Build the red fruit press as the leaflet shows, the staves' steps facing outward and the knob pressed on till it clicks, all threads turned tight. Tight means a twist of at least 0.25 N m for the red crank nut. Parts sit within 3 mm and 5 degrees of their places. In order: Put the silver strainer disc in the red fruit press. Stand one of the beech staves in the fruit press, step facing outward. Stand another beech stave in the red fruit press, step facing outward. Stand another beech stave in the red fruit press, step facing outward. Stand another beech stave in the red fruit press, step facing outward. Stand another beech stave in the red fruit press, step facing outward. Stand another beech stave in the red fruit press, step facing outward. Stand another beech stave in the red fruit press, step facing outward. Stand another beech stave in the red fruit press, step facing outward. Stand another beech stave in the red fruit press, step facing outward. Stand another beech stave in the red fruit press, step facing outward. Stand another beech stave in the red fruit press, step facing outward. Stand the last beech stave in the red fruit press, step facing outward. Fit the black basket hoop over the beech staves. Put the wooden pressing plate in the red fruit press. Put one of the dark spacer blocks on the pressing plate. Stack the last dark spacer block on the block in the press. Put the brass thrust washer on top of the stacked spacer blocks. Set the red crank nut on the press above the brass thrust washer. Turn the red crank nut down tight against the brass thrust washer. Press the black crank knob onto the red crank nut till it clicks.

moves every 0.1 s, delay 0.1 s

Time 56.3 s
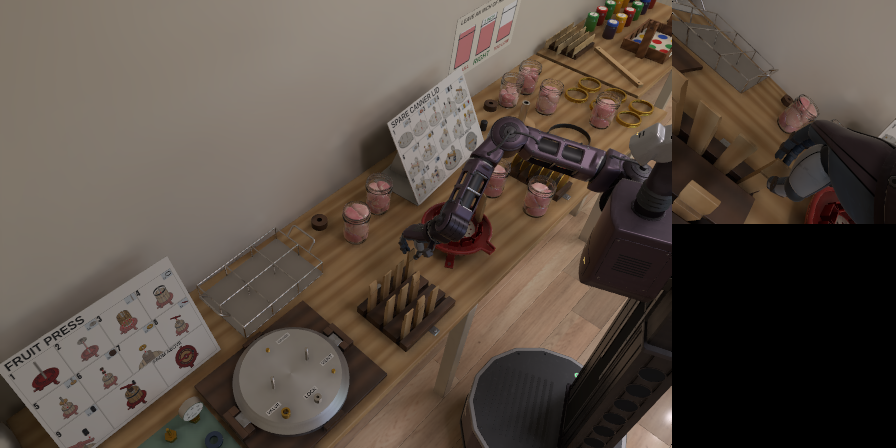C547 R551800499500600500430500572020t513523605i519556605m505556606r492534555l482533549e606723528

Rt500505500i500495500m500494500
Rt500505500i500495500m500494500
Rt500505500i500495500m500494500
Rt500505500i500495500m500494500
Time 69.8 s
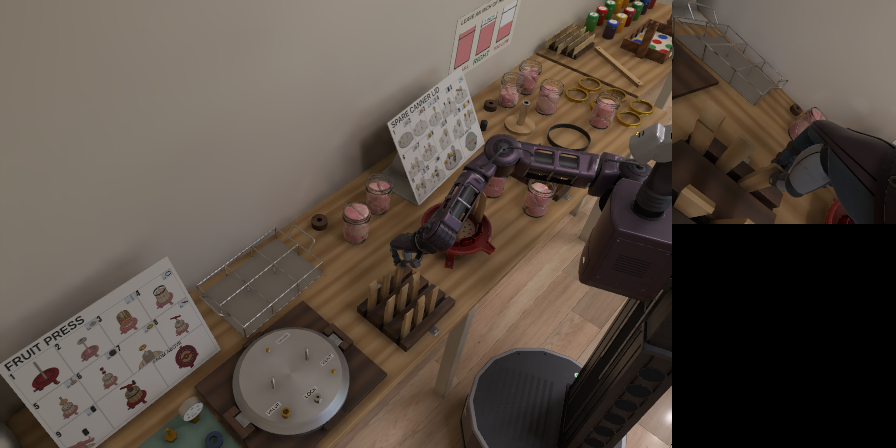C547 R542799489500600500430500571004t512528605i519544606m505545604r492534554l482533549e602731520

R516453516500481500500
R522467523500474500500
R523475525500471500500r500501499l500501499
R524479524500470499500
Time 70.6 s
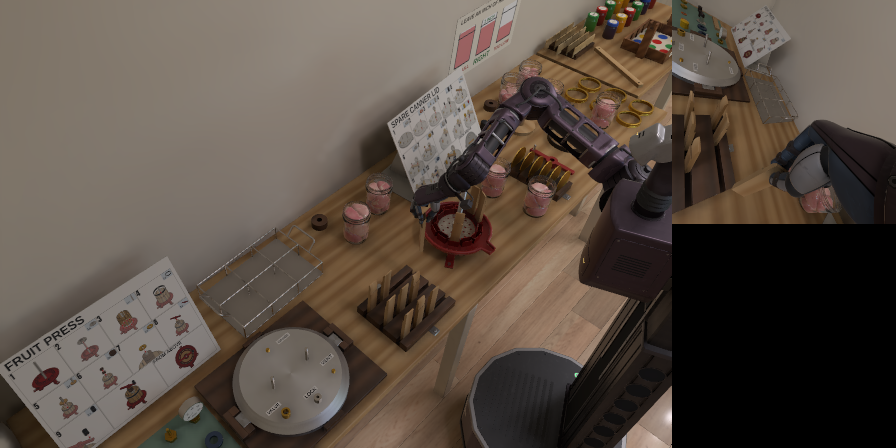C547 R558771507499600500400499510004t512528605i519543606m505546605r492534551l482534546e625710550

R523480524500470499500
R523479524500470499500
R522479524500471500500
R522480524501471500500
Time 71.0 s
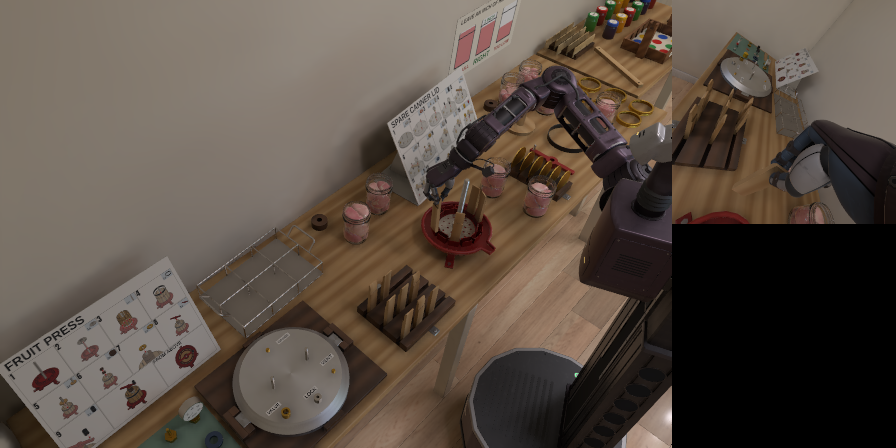C547 R567763517500600500405500469004t512528605i519543606m505546605r492534551l482534546e641710562

R523481524501470500500
R520495520500473500500
R515519514500479500500
R510538508500488499500e505519506
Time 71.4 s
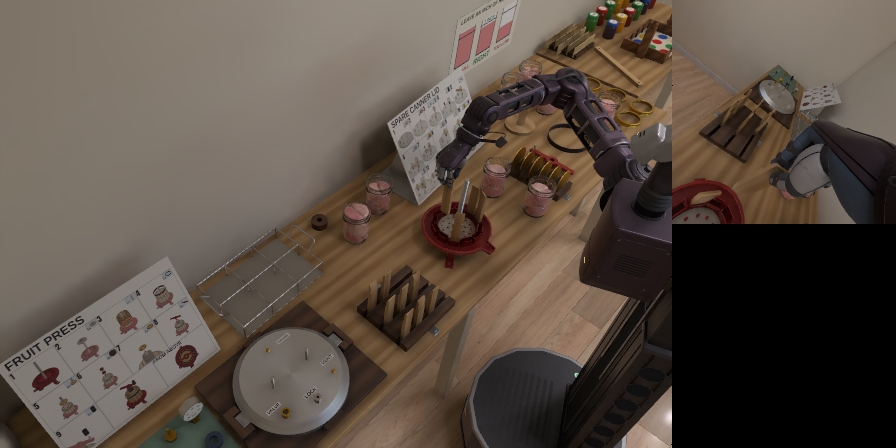C547 R575758525499600500421499438004t512528605i519543606m505546605r492534551l482534546e652715569

R506542502501495499500
R505539499
R505536497
R503527498500500500500
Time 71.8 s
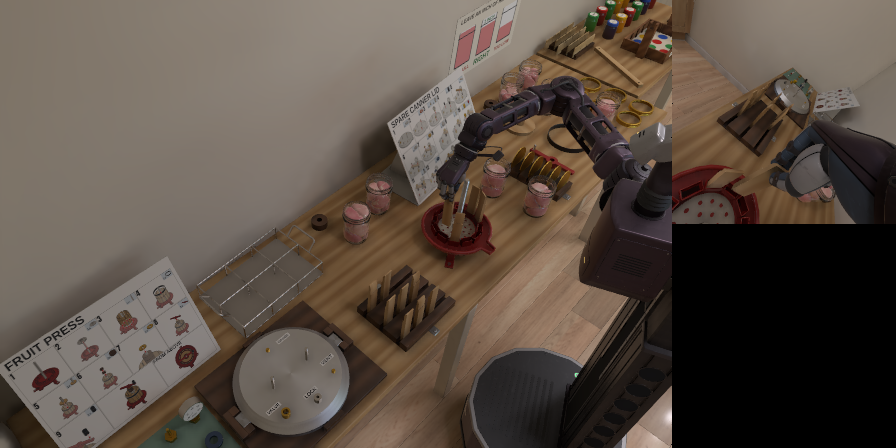C547 R578775528500600500429500430004t512528605i519543606m505546605r492534551l482534546e653722571

R501513498
hold
R501499498
hold
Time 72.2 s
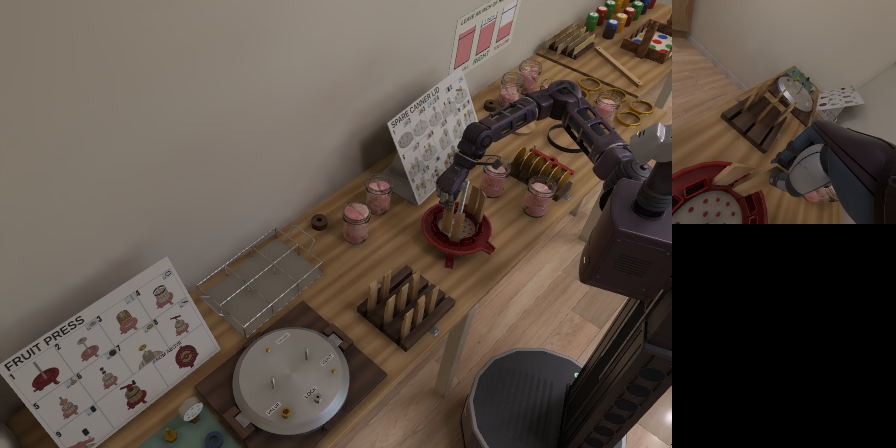C547 R579781527500600500429500430004t512528605i519543606m505546605r492534551l482534546e653726571

R500499499
R497501497500503500500i500501499m500497498r500500499
R495503495500505500500
R496504496500504500500
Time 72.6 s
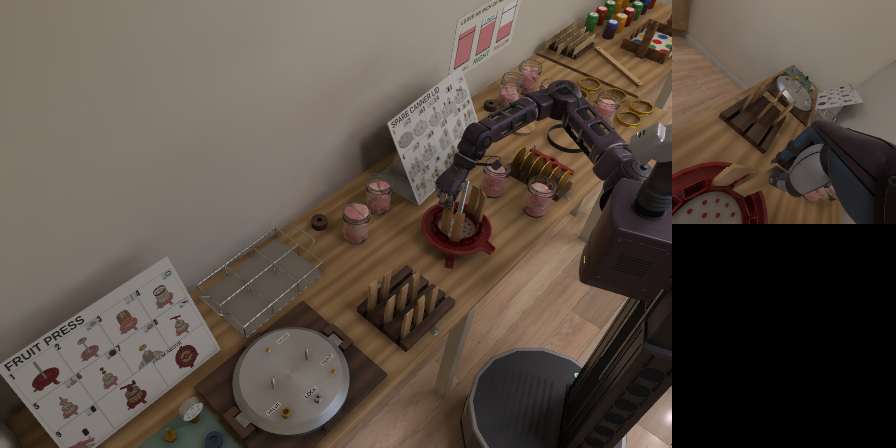C547 R578781527500600500428500431004t512528605i519543606m505545605r492534551l482534546e653726571

hold
R500502499
R501503499
R501505499
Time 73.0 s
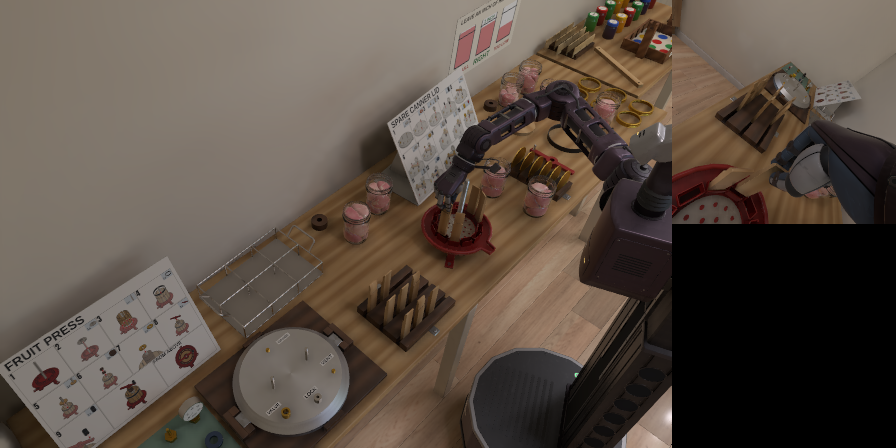C547 R577782526500600500425500433004t512528605i519544606m505545604r492534551l482534546e652726571

R501507499
R501509499500500501500
R502510500499500502500
R503511500499500503500t502506499i500500499m500499500e505504502
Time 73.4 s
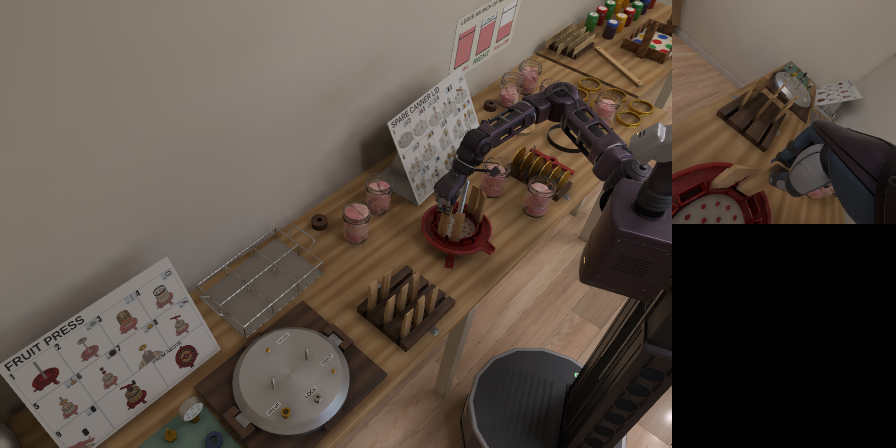C547 R577785526499600500425499433004t512528605i519544606m505545604r492534551l482534546e652727571

R503511500
R502507500500500501500
hold
hold
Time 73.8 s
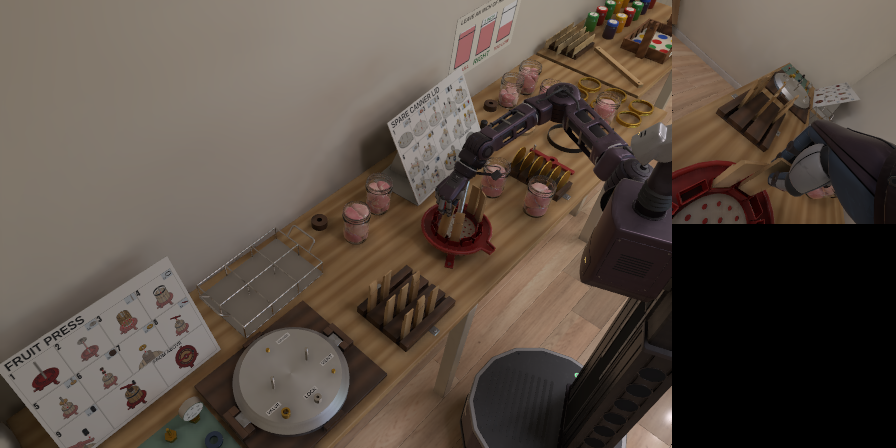C547 R578788527496600499426496433003t513527605i519542606m505544603r492534551l482534546e653728572

hold
R500498500t500507498i501502500m500501502
R500492500
R500492499
hold
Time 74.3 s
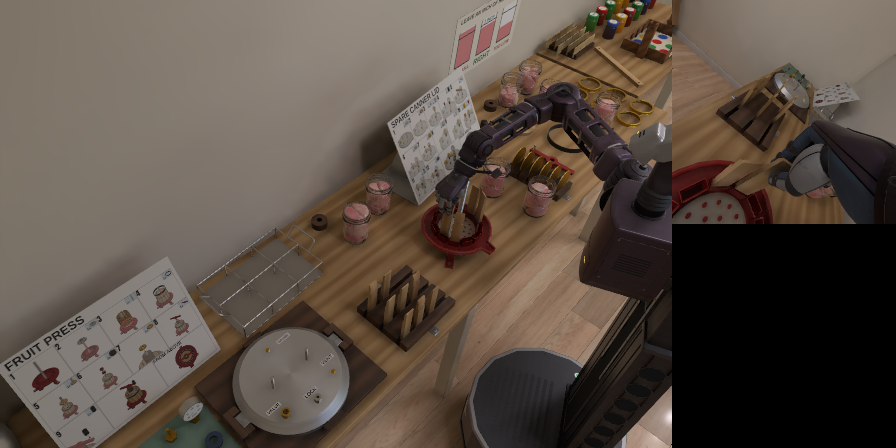C547 R578787527497600499425497433004t513527605i520543606m505545605r492534551l482534546e654728572

hold
R500498499
hold
R500499499500502500500
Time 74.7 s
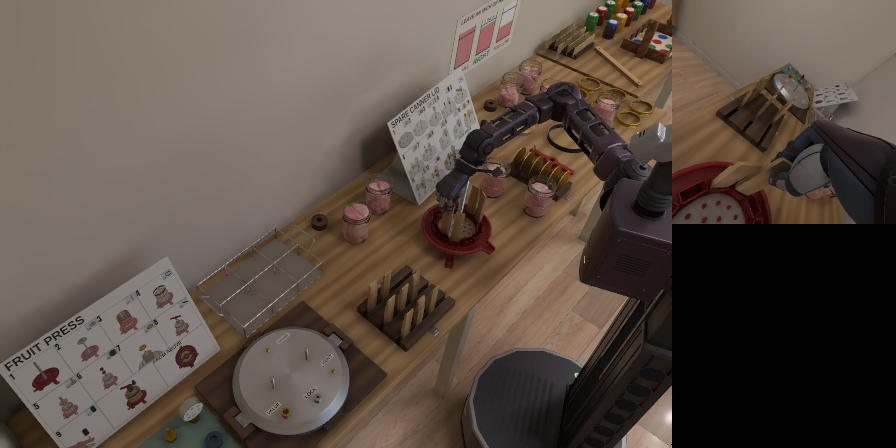C547 R578785527497600499425497433004t513528605i520543606m505546605r492534551l482534546e654727572

R499500498499505500500m500498498
R499501498499506501500
R499503498500503501500
R500505499501501500500
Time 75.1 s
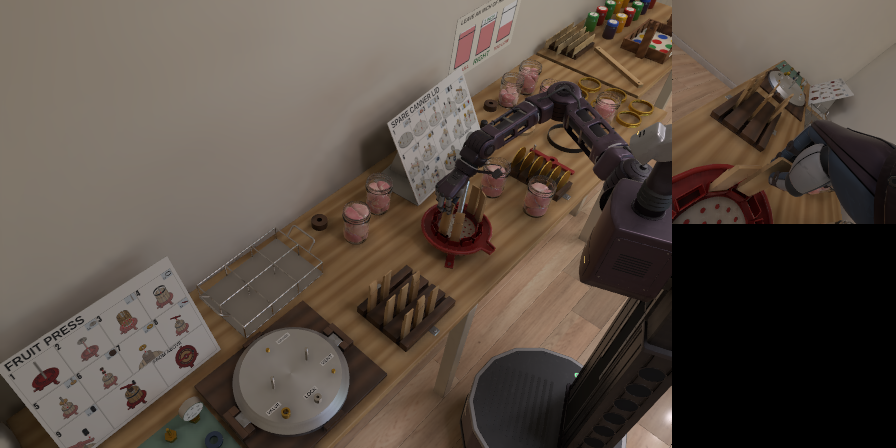C547 R578786527496600498422496438004t513528605i520543606m505546605r492534551l482534546e654727572

R501507499
R501506499
R500504499
R500503499
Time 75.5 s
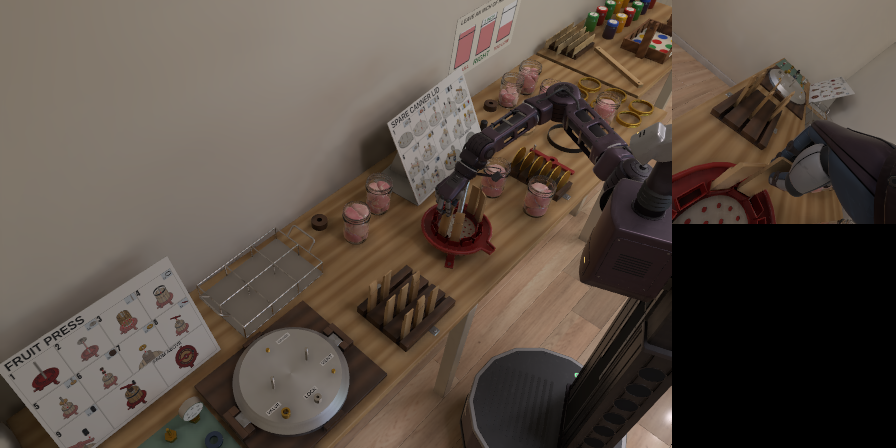C547 R578788527496600499422496438004t513528605i520543606m505546604r492534551l482534546e654728572

hold
hold
R500497500
R500492499
R500491499
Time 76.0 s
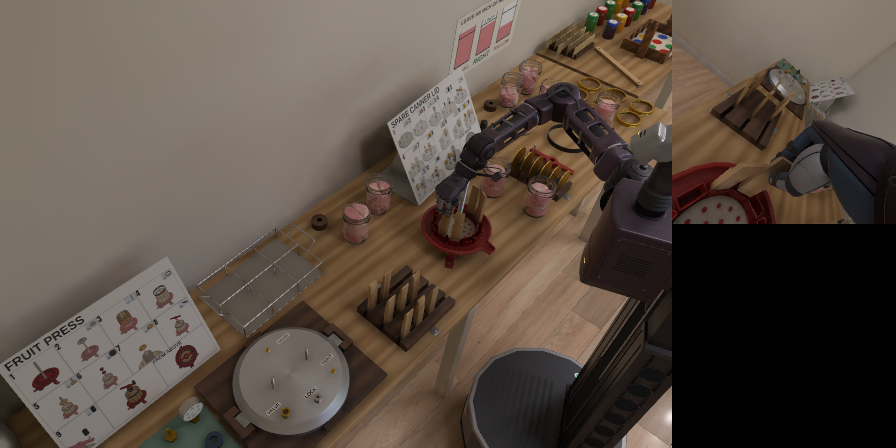C547 R578788526496600499422496438004t513528605i520543606m505545604r492534551l482534546e654728572

hold
hold
hold
R501500497500499500500
R503501495
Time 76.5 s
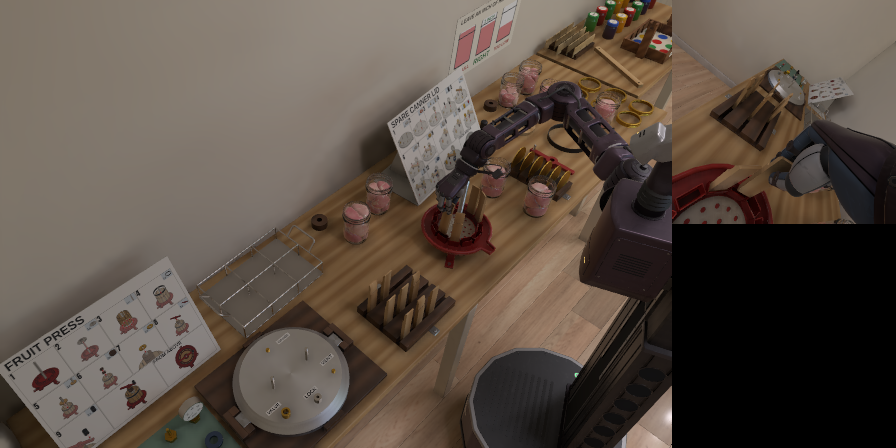C547 R578785527496600499421496438004t513528605i520544606m505546604r492534551l482534546e654727572

R503503495500499500500
R502505497
R500506498
R500507499e498499499
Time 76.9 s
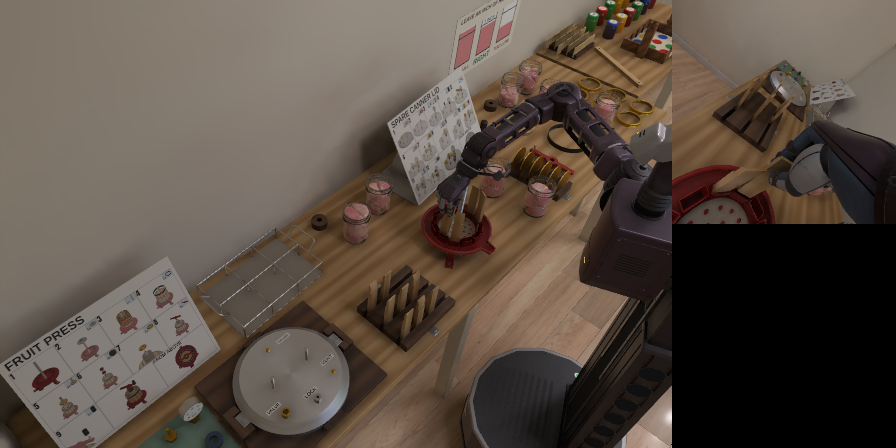C547 R579787525496600499422496437004t513528605i520544606m505546604r492534551l482534546e654728572

R500506499i500501499m500499500e500498500
hold
hold
hold
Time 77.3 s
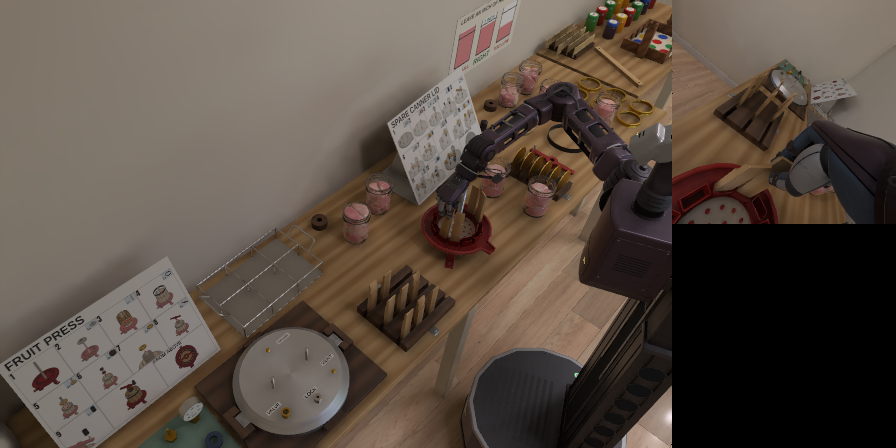C547 R579789526496600499422496437004t513528605i520544606m506546605r492534551l482534546e654728571

R499504500501500496500
R498508501502500492500
R497510502503499490500
R497509502503499490500
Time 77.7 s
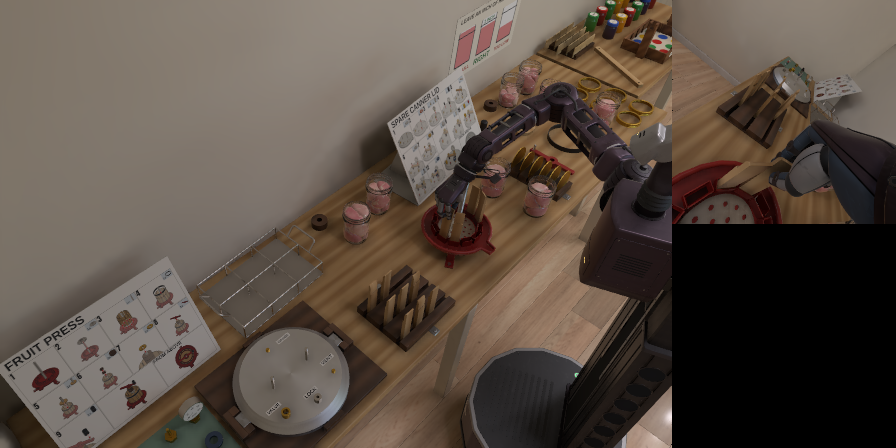C547 R578790526502600500422501437004t513528605i520544606m506546605r492534551l482534546e651728571

R499505501502500494500
hold
R501501499
hold
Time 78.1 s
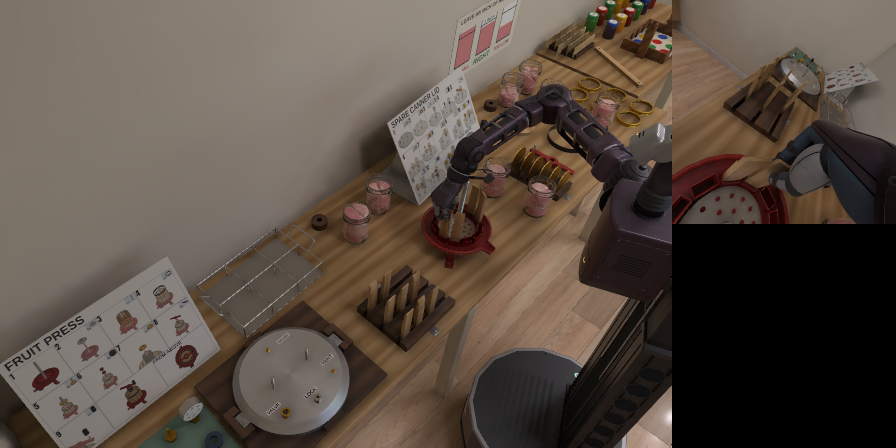C547 R578793527511599502423509437004t513528605i520544606m506546605r492534551l482534546e647728569

hold
Rt500503499
Rt500501500m500500501
Rt500498500i500502501m500502500
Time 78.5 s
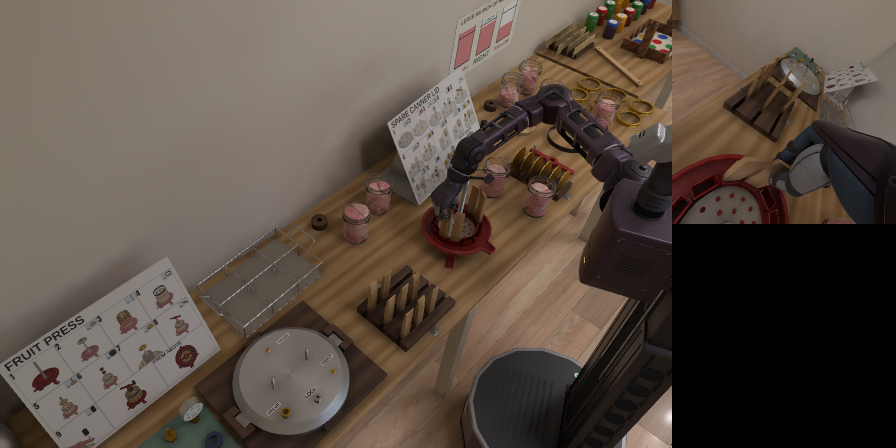C547 R578793527510599502423509437005t513527605i520543606m506546604r492534551l482534546e647728569

Rt500496500i500505501m500505500
Rt500492499i500513500m500511500r500500501l500500501
Ri500519499r500500502l500499502
R500499499t500499500i500510499m500505501
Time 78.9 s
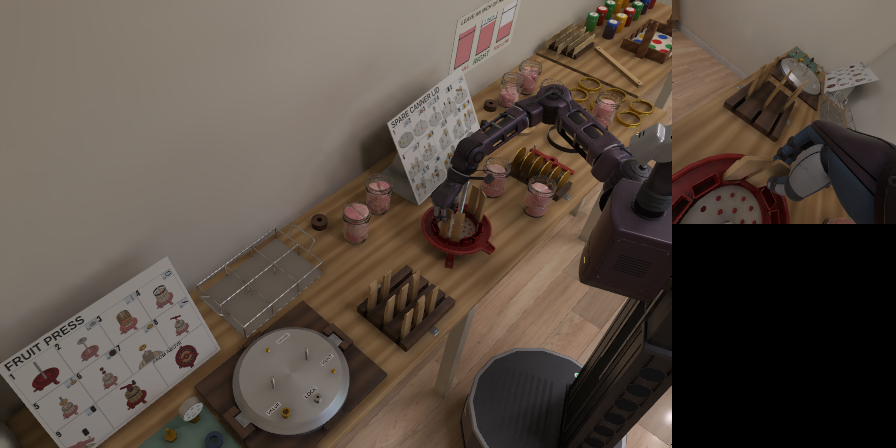C547 R578793527511599502423510437018t512521605i520551606m505553604r492534551l482534547e647728569

Rt500503500i500502499r500500502l501499502
Ri500496500
Rr500500502l500500502
R500486499l500500501
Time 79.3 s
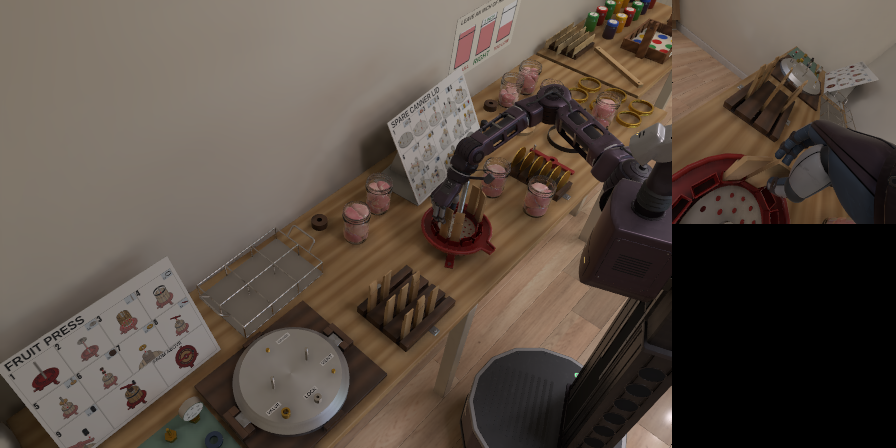C547 R578793527510599502423510437021t512522604i520557606m506556605r492534554l482533549e647728569

R500462499
R500451497500505500500
R500460494501513501500r500499501
R499478491501520501500e503478497
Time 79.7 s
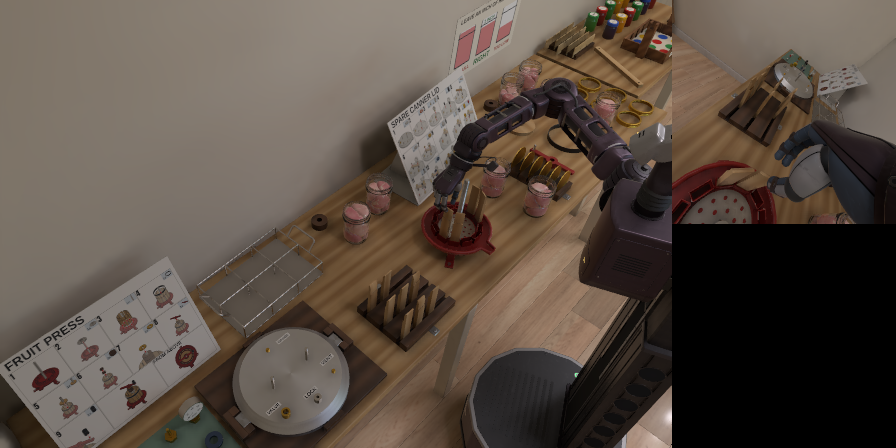C547 R578781527510599502421509439020t512523604i520556606m506556605r492534555l482533550e649723569

R498494490501525502500
R497503488501528502500
R497507488501529503500
R497507488501529503500
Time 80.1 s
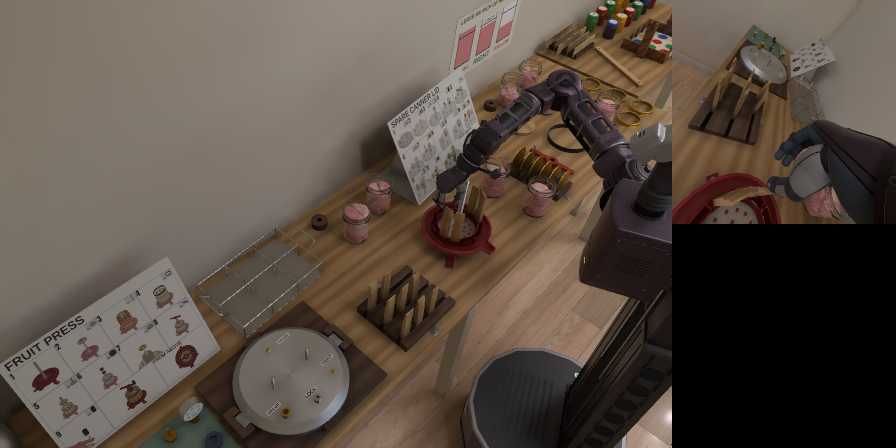C547 R577777523508600501406508468020t512523604i520556606m506556605r492533556l482533550e649716568

R498507489501528503500
R497507488501528503500
R497507488501529503500
R497506488501529503500e474500485
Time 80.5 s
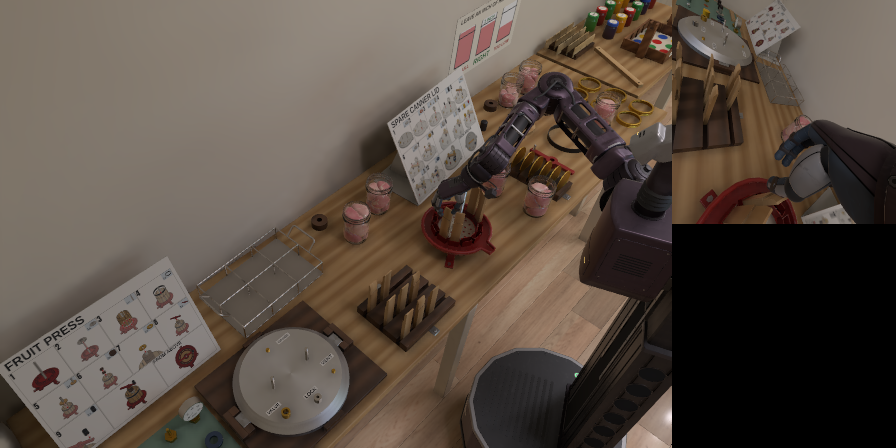C547 R575780519504600500401504512020t512523604i520556606m506556605r492533556l482533550e642716565

R498506488501529503500e471492479
R498505490501523503500e476489480
R499502495500512502500e487493487
R500501499500504500500
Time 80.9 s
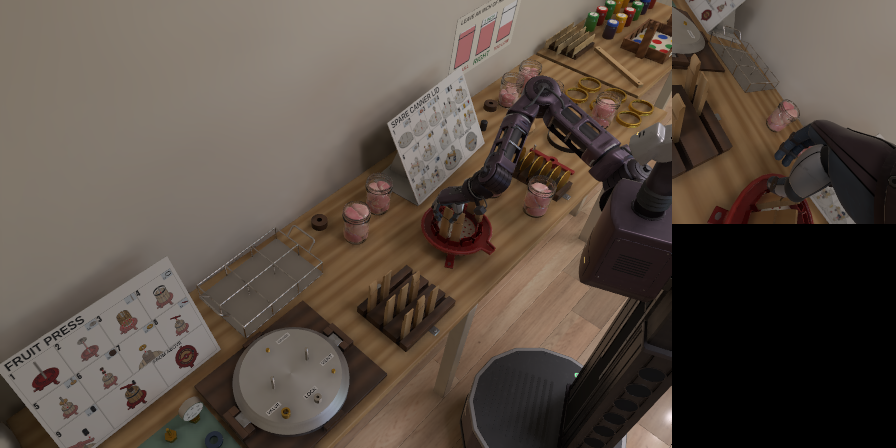C547 R574782515500600500411499545020t512523604i520556606m506556605r492533556l482533550e631714557

hold
hold
hold
hold
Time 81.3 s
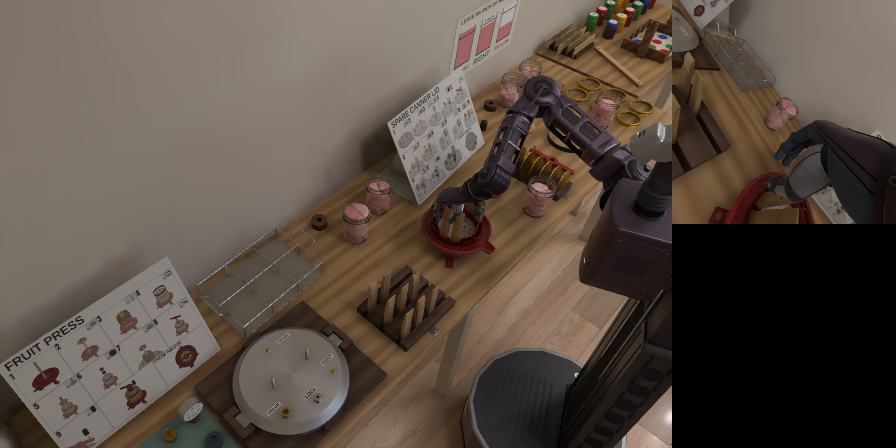C547 R574782515500600500412500547020t512523604i520556606m506556605r492533556l482533550e630713556

R501499498
hold
R500500498
hold
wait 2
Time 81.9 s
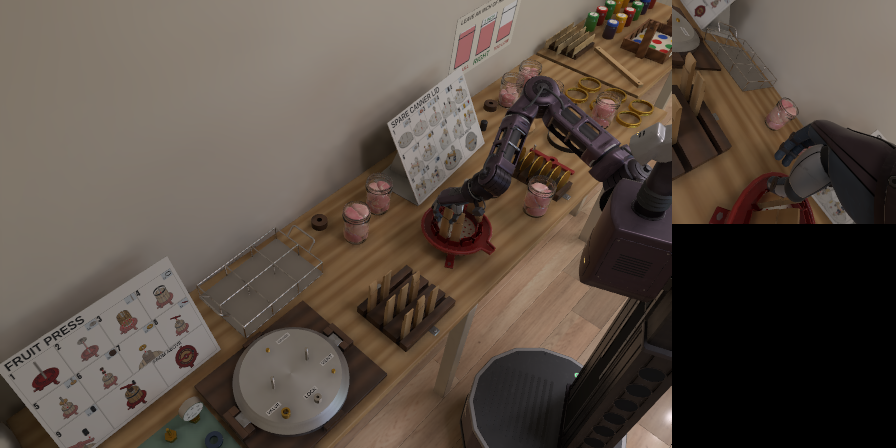C547 R574782515500600500411500547020t512523604i520556606m506556605r492533556l482533550e630713556

hold
B499505497
B498515492
B497528486
B496538481
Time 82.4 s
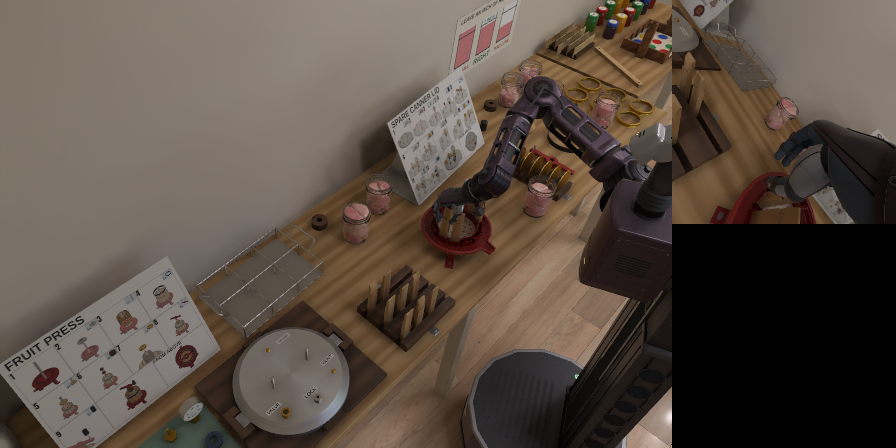C547 R574783515500600500412500547020t512523604i520556606m506556605r492533556l482533550e630713554

B495547476
B495555471
R501499500 B494562467
B494567465
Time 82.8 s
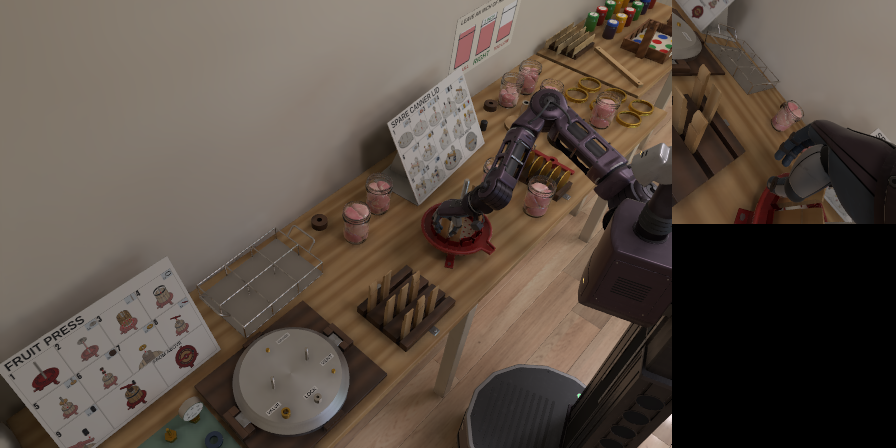C547 R572783502500600500415500553020t512523604i520556606m506556605r492533556l482533550e631713539

B494569465
B494570464
B494568465
B494565466
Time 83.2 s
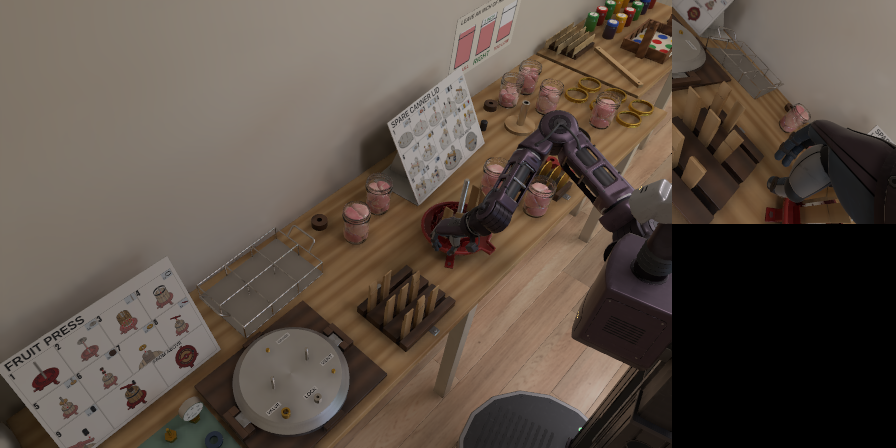C547 R568782485500600500421500561020t512523604i520556606m506556605r492533556l482533550e631713517

B494559469
B494552473
B495544477
B496534482
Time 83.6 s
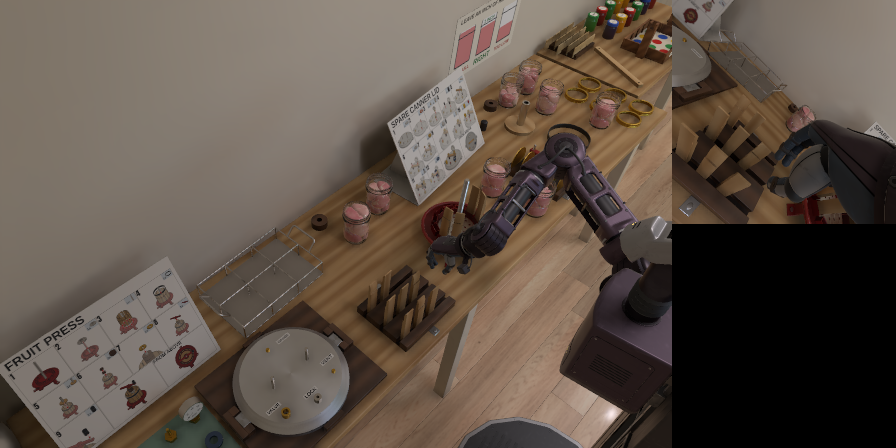C547 R564782471500600500427500569020t512523604i520556606m506556605r492533556l482533550e629713496

B498524487
B499512494
hold
hold
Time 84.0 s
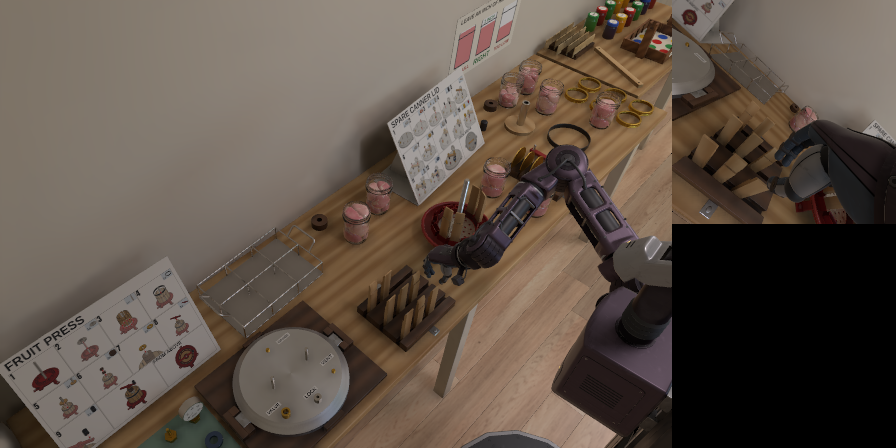C547 R561782465500600501430500571020t512523604i520556606m506556605r492533556l482533550e628713488

hold
hold
hold
R501514500
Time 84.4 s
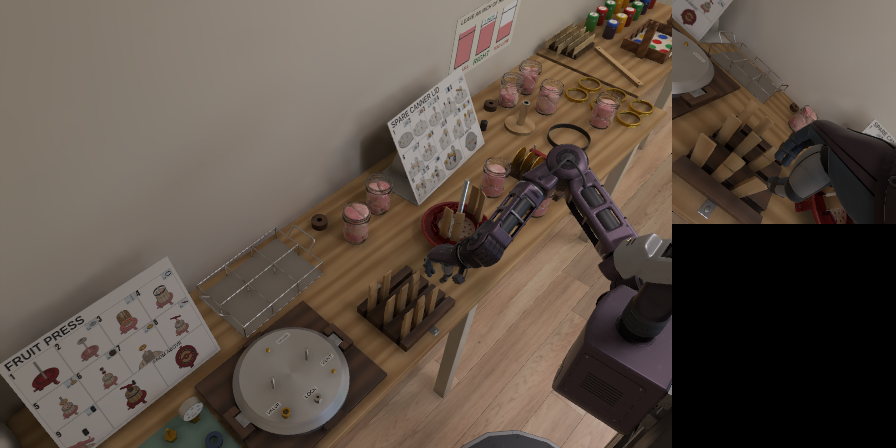C547 R562782466500600500430500571020t512523604i520556606m506556605r492533556l482533550e628713488

R503527503
R503523503
hold
R500500498
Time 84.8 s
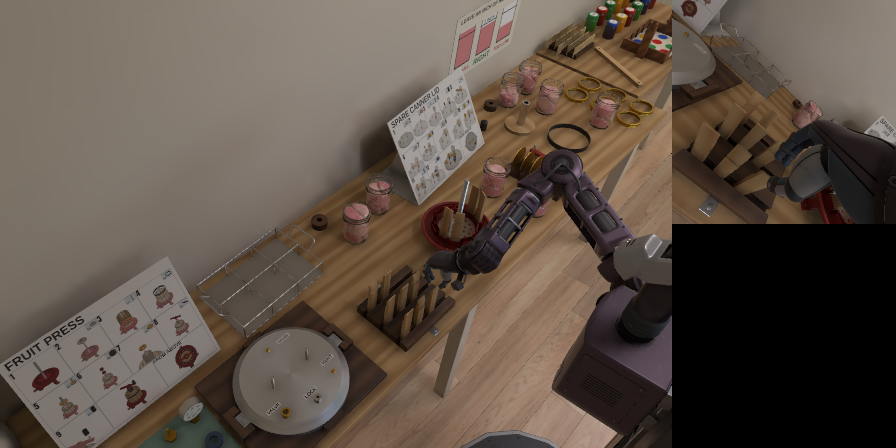C547 R562790467500600500430500571020t512523604i520556606m506556605r492533556l482533550e627718489

hold
hold
R501511502500501500500
R501521504
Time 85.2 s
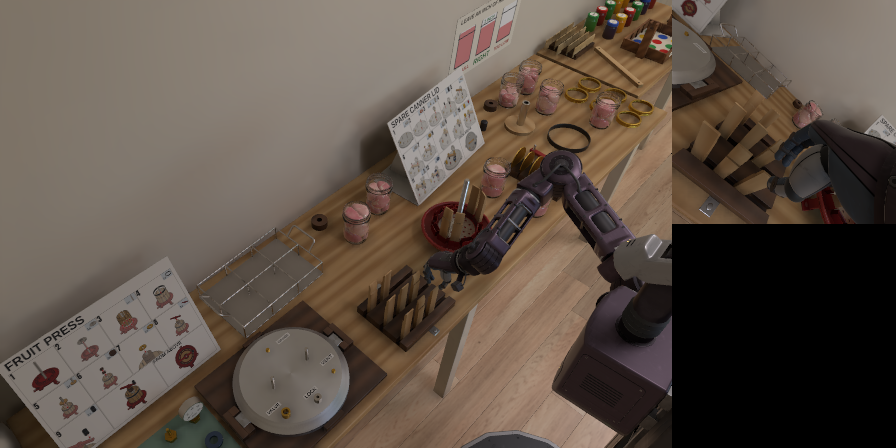C547 R562790466500600500430500571020t512523604i520556606m506556605r492533556l482533550e627718489

R501525504e495514500
R501521501e497511501
R500513499
hold
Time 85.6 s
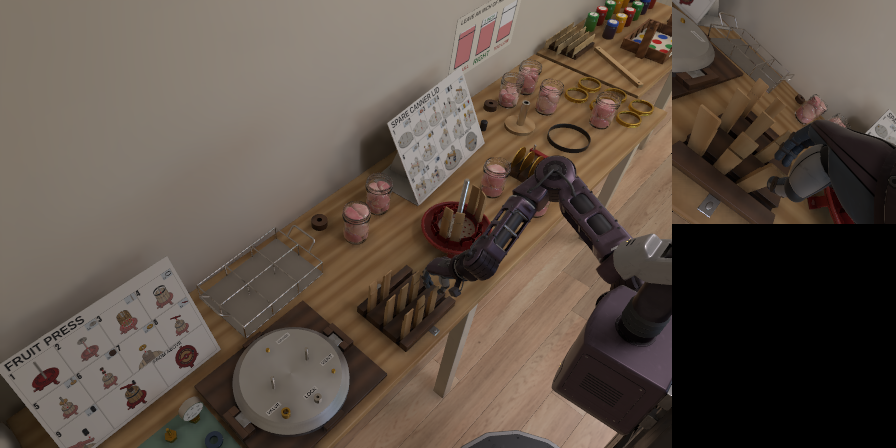C547 R563799468500600500430500572020t512523604i520556606m506556605r492533556l482533550e626723490

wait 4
R500499499
hold
hold
Rt500505500i500494500m500495500
hold
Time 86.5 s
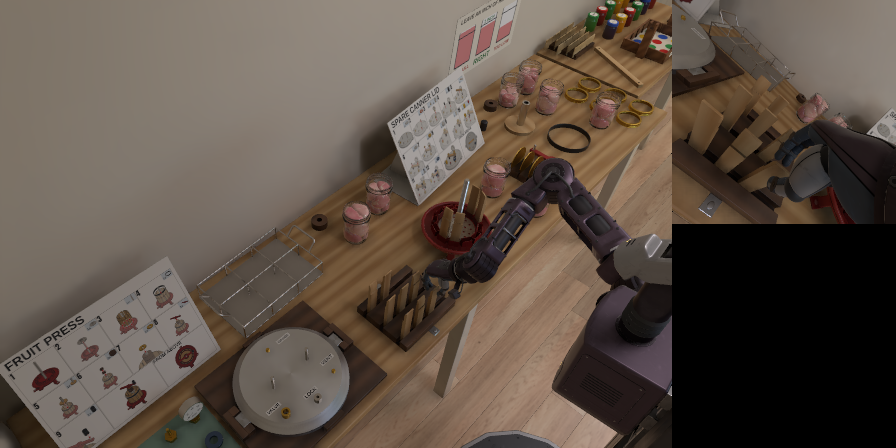C547 R563800468500600500430500572020t512523604i520556606m506556605r492533556l482533550e626725490

Rt500505500i500493500m500495500
Rt500504500i500493500m500495500
Rt500504500i500493500m500495500
Rt500504500i500494499m500494500
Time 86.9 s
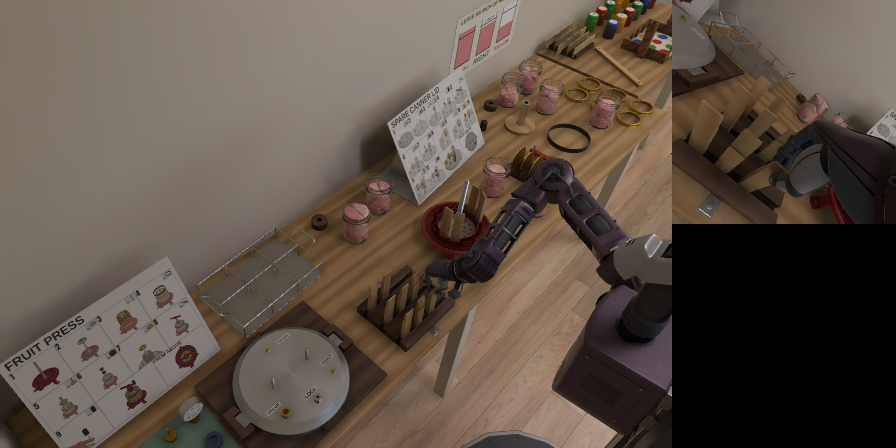C547 R563800468500600500430500572008t512529604i520548606m506550606r492533556l482533550e626725490

Rt500499500i500498499m500494500
Rt501505499i499495499m500499499
R500496499t501507498r500500498l500500498
R500476500t501509498i499495499m499499499
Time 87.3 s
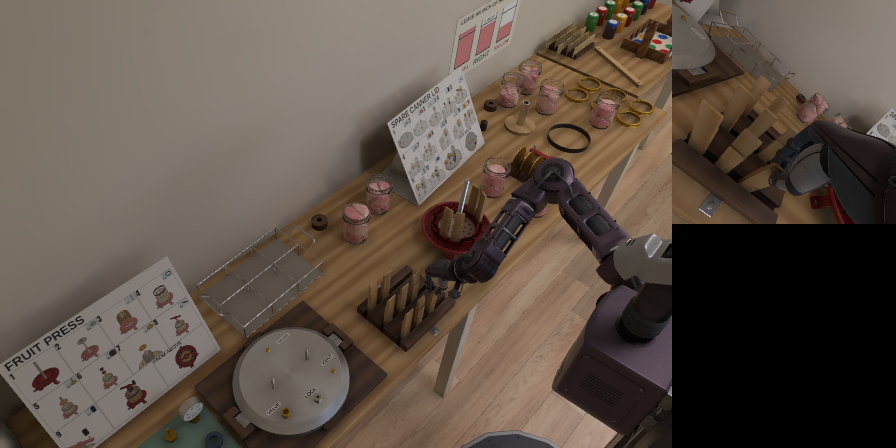C547 R563800468500600500430500572004t512528605i520544606m506545606r492533556l482533550e626724490

R500454504500498500500r500500497
R498450519500491500500t500507498m500497499l500501498e530468503
R496458536500483499500e539475505
R495467550500478500500e541485505
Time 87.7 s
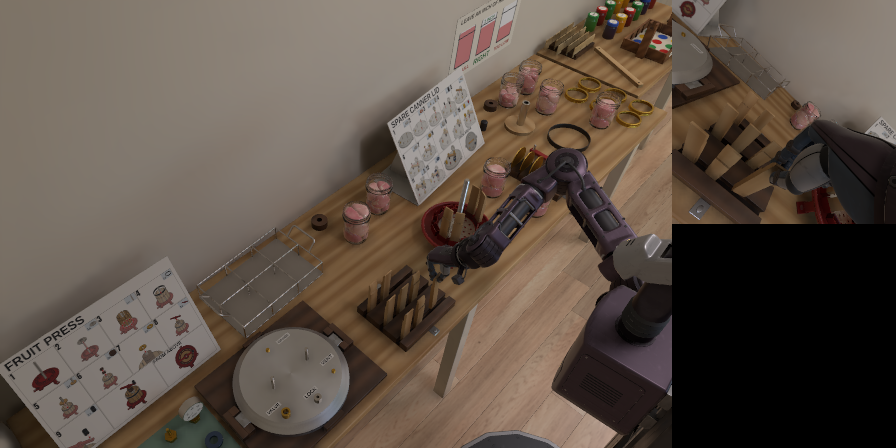C547 R562786471500600500427500568003t512529605i520544606m505546606r492533553l482533548e632716490

R494473554500477500500t502507498r500501499
R494475554500476500500
R493474555501475500500
R495474555501475501500
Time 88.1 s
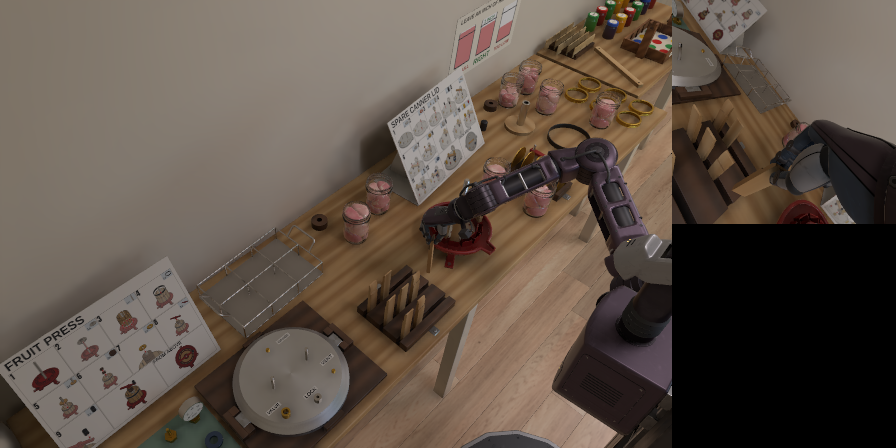C547 R560774493501600499409501542003t512529605i520543606m506546606r492534552l482534546e646712492

R498475554501475500500
R507476553501475500500
R516476550501475500500
R527476547501476500500
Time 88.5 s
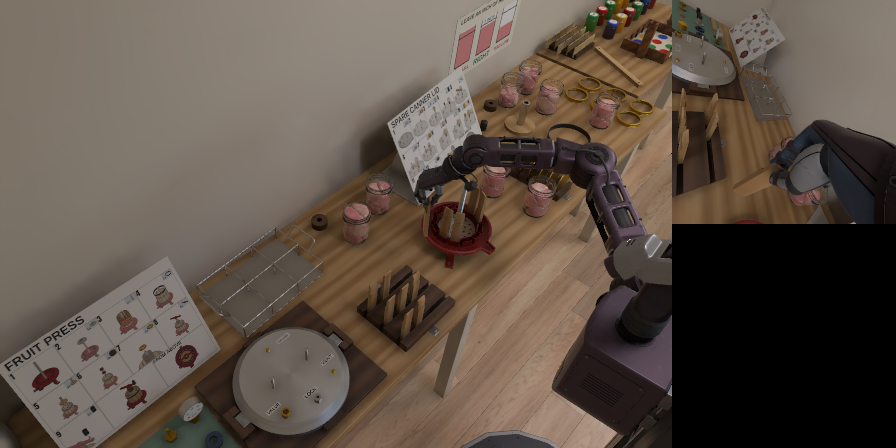C547 R560764516501600500400501509003t512529605i520543606m506546606r492534552l482534546e646717493

R532480542501478500500
R527505530501484500500
R517530518500489500500
R509543507e498520502
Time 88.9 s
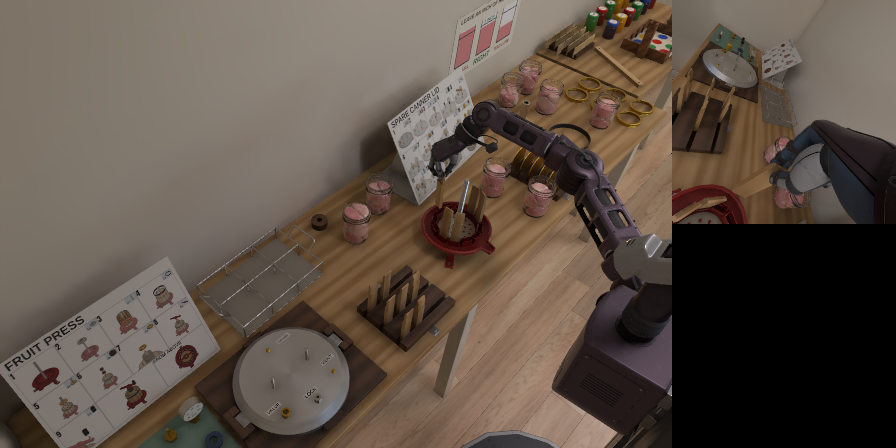C547 R571758533500600500402500480003t512529605i520543606m506546606r492534552l482534546e640722493

R505542500
R504536496
R504531495
R502519497
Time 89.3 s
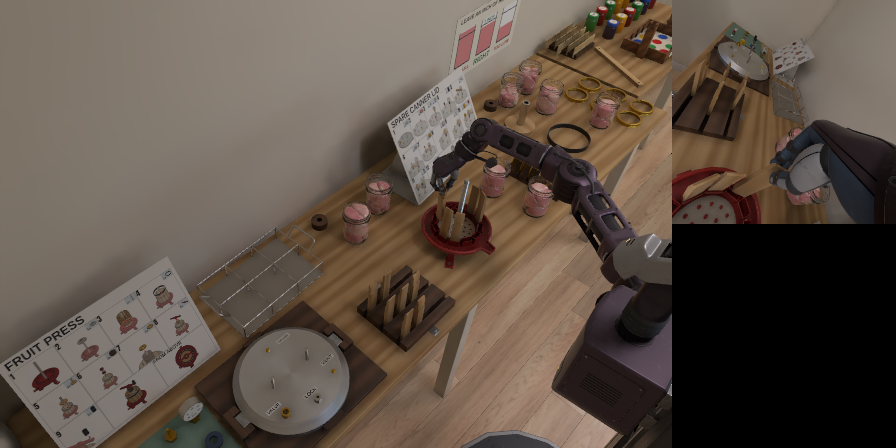C547 R574775534500600499403500475003t512529605i520543606m506546606r492534552l482534546e641730494

hold
R500500499501500500500
R500498498
hold
